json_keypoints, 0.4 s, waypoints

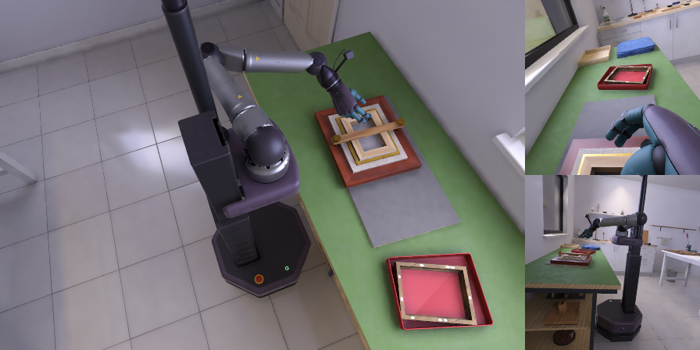R 462 93 1062, 74 -20 -65, -27 -96 0, 50, tips 15 14 124, 23 79 125, 6 79 125, -10 40 66, -21 39 60. Base. Camera -83 -459 1989, 12 43 -90, 94 -35 -4
{"arm": {"points": [373.1, 117.5, 1139.8, 471.0, 127.2, 1062.5, 452.2, 59.6, 1062.2], "thumb": [14.7, 14.1, 124.0], "index": [23.5, 79.4, 125.2], "middle": [6.4, 79.2, 125.1], "ring": [-9.9, 40.3, 66.1], "little": [-21.0, 38.9, 59.9]}, "base": [0.0, 0.0, 0.000]}

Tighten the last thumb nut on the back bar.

{"done": true}
